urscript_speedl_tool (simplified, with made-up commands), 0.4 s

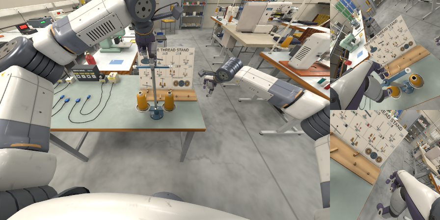R 245 417 523, 0 100 0, 0 0 100, 41, tips 15 8 117, 15 86 118, 6 44 74, -9 41 66, -22 39 59. L -53 224 462, 2 99 -12, 6 -12 -99, 33, tips 15 -23 124, 24 -71 125, 6 -71 125, -10 -41 62, -21 -39 56. Camera 558, 0 74 67, 100 0 0

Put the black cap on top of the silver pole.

right: speedl(in_tool([0.000, 0.000, 0.000, 0.00, 0.00, 0.00]), a=5)
right: rq_move(144)
right: set_thumb([0.000, 0.000, 0.000])
right: set_index([0.000, 0.000, 0.000])
right: set_middle([0.000, 0.000, 0.000])
right: set_ring([0.000, 0.000, 0.000])
right: set_little([0.000, 0.000, 0.000])
left: speedl(in_tool([-0.019, -0.007, -0.080, 0.06, -0.02, 0.22]), a=5)
left: rq_move(180)
left: set_thumb([0.001, -0.010, 0.000])
left: set_index([0.000, 0.005, 0.000])
left: set_middle([0.000, 0.006, 0.000])
left: set_ring([0.000, 0.001, 0.007])
left: set_little([0.000, 0.001, 0.008])
